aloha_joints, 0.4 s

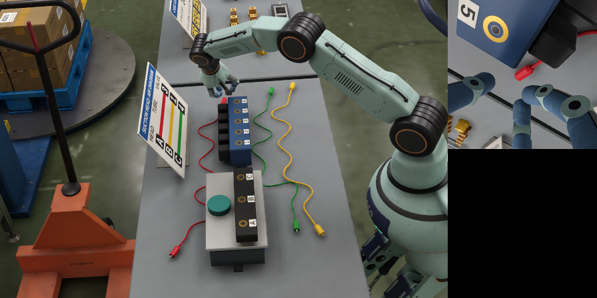R joints 44 48 65 -23 57 -19, 391 -537 90, -21 -38 -90, 96 -24 -13, 20, tips 0 -38 147, 8 4 147, -8 4 147. Torso joints 271. Base. Camera 642 1076 1266, -11 -74 -66, -98 21 -7
[0.767, 0.835, 1.129, -0.404, 1.001, -0.332, 0.14, 0.000, -0.038, 0.147, 0.008, 0.004, 0.147, -0.008, 0.004, 0.147, 0.271, 0.000, 0.000, 0.000]

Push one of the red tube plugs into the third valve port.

[0.795, 0.990, 0.947, -0.383, 1.027, -0.237, 0.14, 0.000, -0.038, 0.146, 0.007, 0.004, 0.146, -0.007, 0.004, 0.146, 0.271, 0.000, 0.000, 0.000]
